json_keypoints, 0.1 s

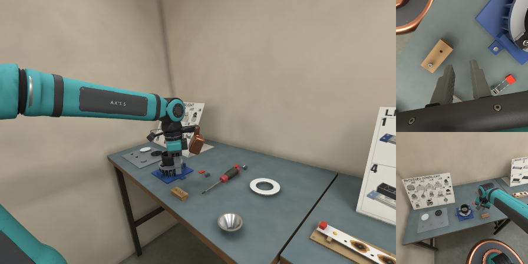R 439 102 81, 0 1 -100, 48 88 1, 24. Camera 175 -485 399, 51 81 -28, 83 -55 -11
{"arm": {"points": [438.7, 101.6, 201.0, 428.2, 83.1, 80.8, 449.2, 121.4, 81.1]}}

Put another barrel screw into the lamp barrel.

{"arm": {"points": [424.6, 67.0, 190.2, 422.0, 45.3, 70.2, 427.2, 88.6, 70.2]}}
